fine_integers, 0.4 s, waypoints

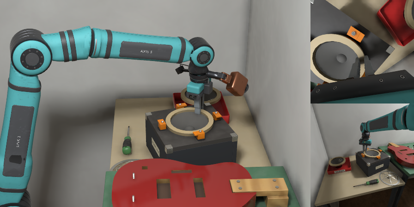R 715 -236 923, 4 2 -100, 90 44 5, 13. Base. Camera -357 -1456 1814, 52 72 -47, 81 -59 -2
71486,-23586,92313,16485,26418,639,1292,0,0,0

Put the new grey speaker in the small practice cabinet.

71685,-23542,91563,16636,26673,-21,0,12,7,1
